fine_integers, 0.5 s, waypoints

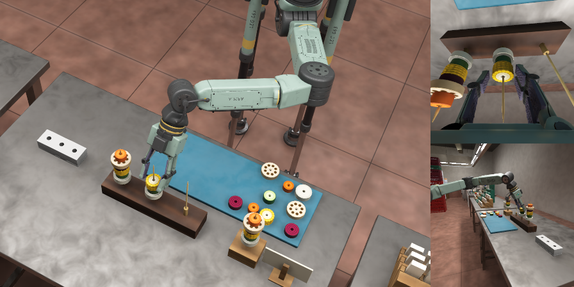R 851 -286 141, 47 -17 -86, 34 94 0, 51. Base. Camera 1695 -49 1457, -60 -6 -80, -20 98 8
85078,-28577,14125,4524,25817,-1216,5091,0,0,0

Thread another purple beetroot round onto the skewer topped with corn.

83267,-27728,14325,4404,25834,-1124,5095,8,9,1
